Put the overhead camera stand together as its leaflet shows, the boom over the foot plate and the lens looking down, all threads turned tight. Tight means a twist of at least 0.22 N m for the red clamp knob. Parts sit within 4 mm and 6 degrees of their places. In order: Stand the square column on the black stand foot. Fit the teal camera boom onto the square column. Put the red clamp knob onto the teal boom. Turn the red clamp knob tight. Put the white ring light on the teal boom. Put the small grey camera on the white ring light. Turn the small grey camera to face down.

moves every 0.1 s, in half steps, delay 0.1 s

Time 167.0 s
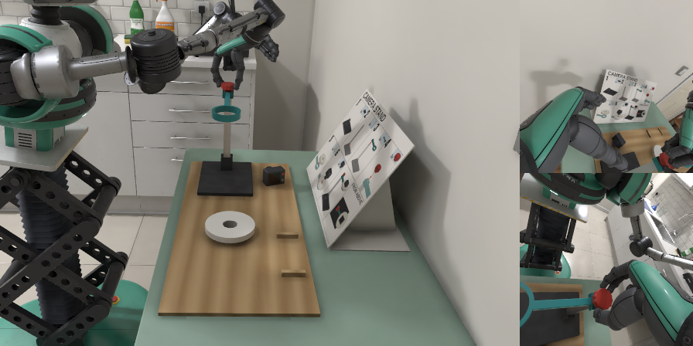C526 R481588561499600501411499546034t515521625i524570626m506570625r490540566l479539559e448557497 L497574608502545411400495496096t515512623i521394624m504394625r487393622l472396602e408607642

R500500500501524498500t501518496i499490498m499492498l501500497
R500498500500550500500m500492497r500500497l501500497
R501498498499580502500m500491497r500500497l501501497
R501498498500602500500e499500377
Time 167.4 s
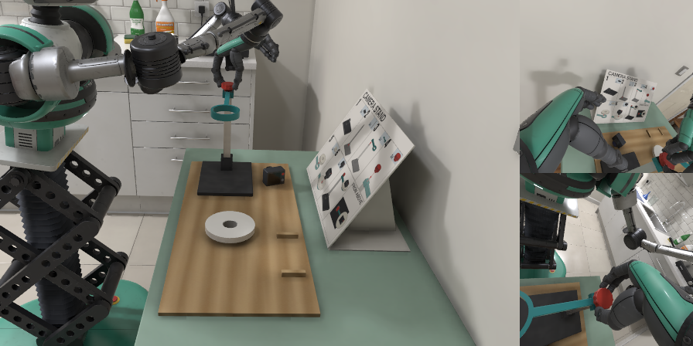C526 R481588561500600501426500567031t514524624i524569625m506570625r491540563l479539556e450560484 L497574608502545411400495496096t515512623i521394624m504394625r487393622l472396602e408607642

R498498499500612500500r500500497l500500498
R497500501500614500500t503517496r500500497l500500498
R499500502502612501500e477458424
R499498502502608501500
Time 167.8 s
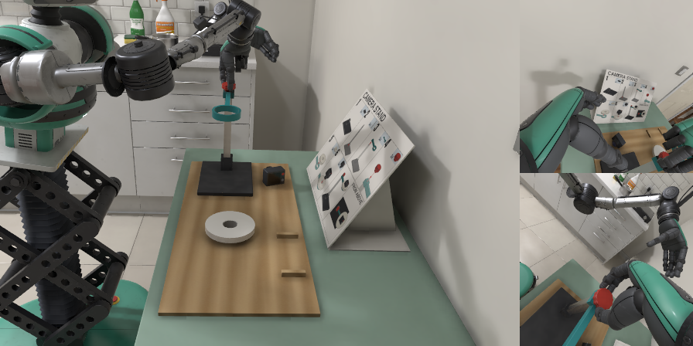C526 R481588561500600500486500599031t514523624i524568625m507570625r491540559l479539554e448557467 L497574608502545411400495496096t515512623i521394624m504394625r487393622l472396602e408607642

R497500501500604500500t504517496r499501498l500501499
R497500501500604500500
R499500502500606500500e479426523
R499500502498610499500m499492498r500501499l500501499
